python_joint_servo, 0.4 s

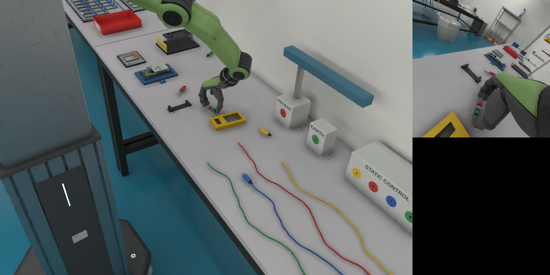R joints -59 48 37 62 41, -77 -567 825, 0 1 -100, 99 15 0, 44, tips 15 17 124, 23 76 125, 6 76 125, -10 40 66. Torso joints 831. Base. Camera -1006 122 1635, 63 -45 -64, -58 -81 0
arm.servo_j([-1.027, 0.830, 0.639, 1.074, 0.709])
arm.gripper.move(0.044)
arm.move_thumb(0.015, 0.017, 0.124)
arm.move_index(0.023, 0.076, 0.125)
arm.move_middle(0.006, 0.076, 0.125)
arm.move_ring(-0.010, 0.040, 0.066)
torso.move(0.831)
base.move(0.000, 0.000, 0.000)

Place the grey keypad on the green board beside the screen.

arm.servo_j([-1.017, 0.824, 0.633, 1.066, 0.704])
torso.move(0.828)
